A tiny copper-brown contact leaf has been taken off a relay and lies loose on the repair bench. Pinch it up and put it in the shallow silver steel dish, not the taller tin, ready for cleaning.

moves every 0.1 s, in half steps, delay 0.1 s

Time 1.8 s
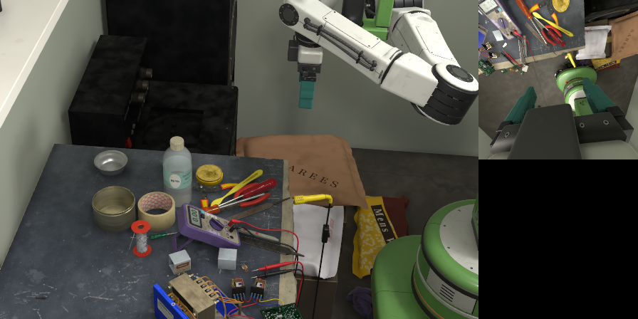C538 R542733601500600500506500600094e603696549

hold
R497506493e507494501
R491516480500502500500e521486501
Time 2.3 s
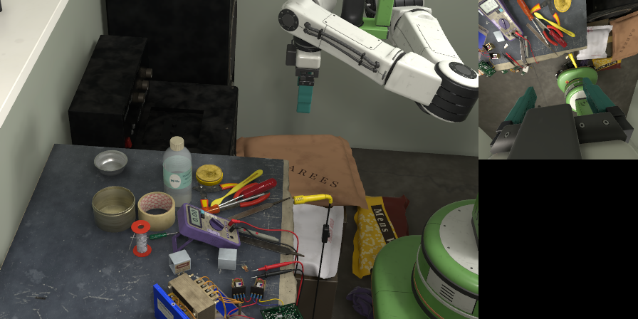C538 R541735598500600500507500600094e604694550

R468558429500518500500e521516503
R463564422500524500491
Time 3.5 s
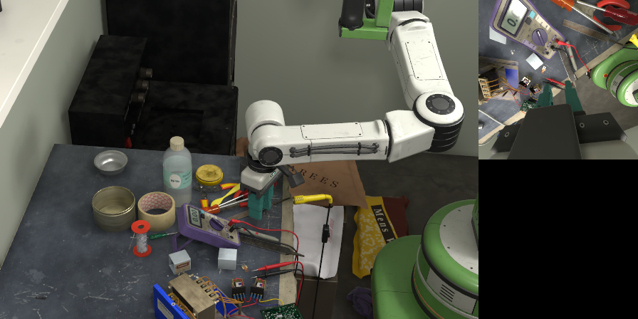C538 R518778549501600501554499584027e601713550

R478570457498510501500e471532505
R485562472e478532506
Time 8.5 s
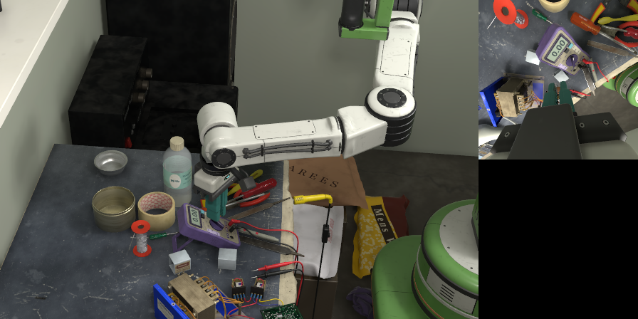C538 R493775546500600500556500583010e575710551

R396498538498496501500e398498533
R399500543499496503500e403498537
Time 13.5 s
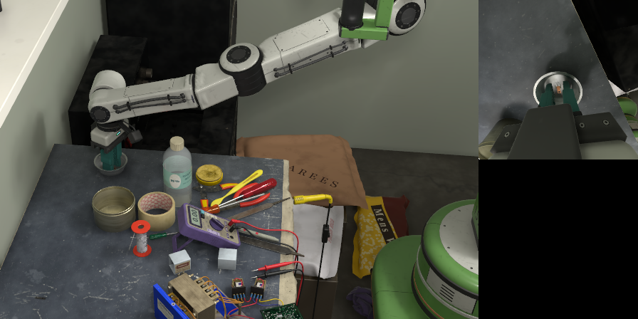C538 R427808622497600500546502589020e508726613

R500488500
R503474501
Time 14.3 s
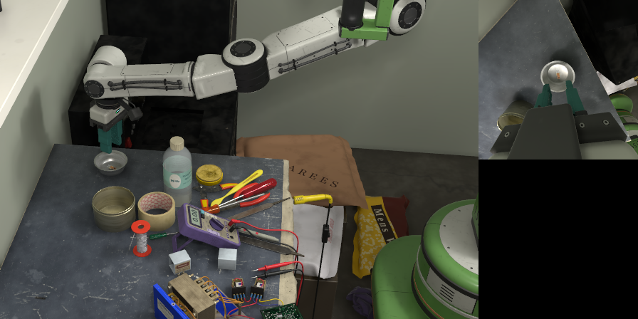C538 R427789622496600499546502589035e509718604

R501454502
R500464500
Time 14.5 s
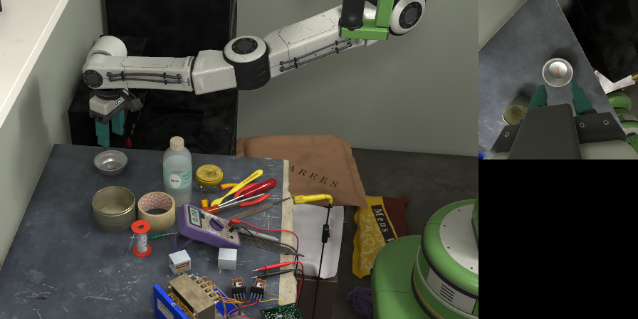C538 R428784623496600499546503589053e509715602

R502482499
R502492499
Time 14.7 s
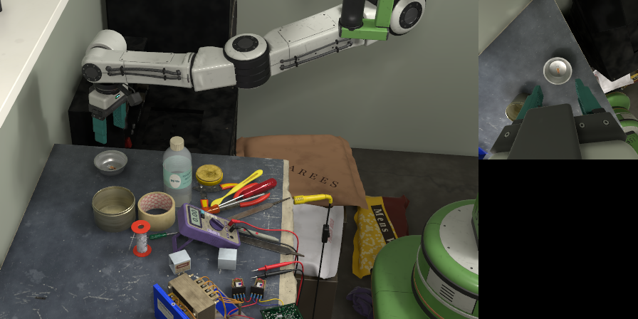C538 R428780623496600499546502589066e509713601

hold
hold
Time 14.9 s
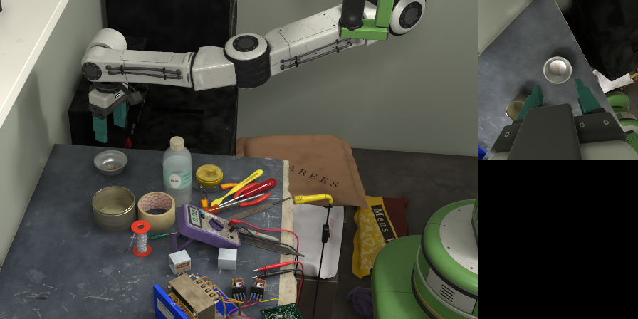C538 R428780623496600499546502589066e509713601

hold
hold
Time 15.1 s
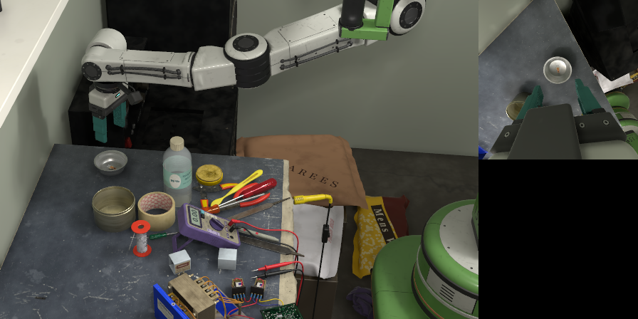C538 R428780623496600499546502589066e509713601

R500500500
hold
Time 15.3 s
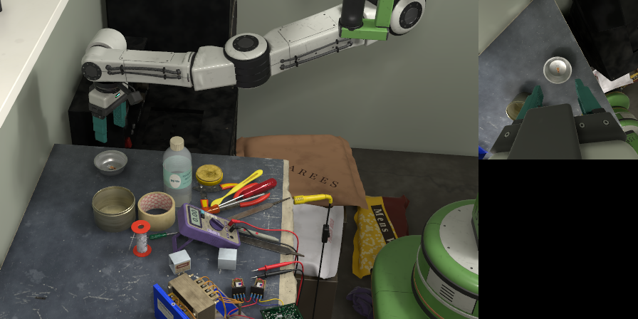C538 R428780623496600499546502589066e509713601

hold
hold
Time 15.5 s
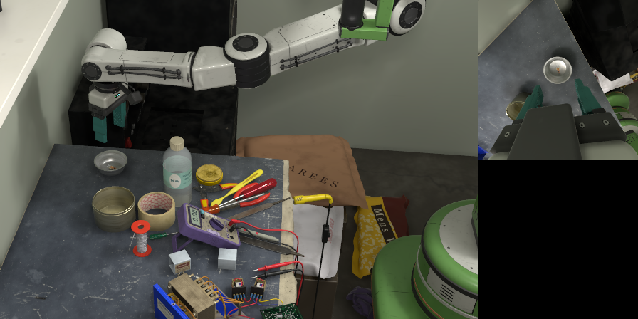C538 R428780623496600499546502589066e509713601

done
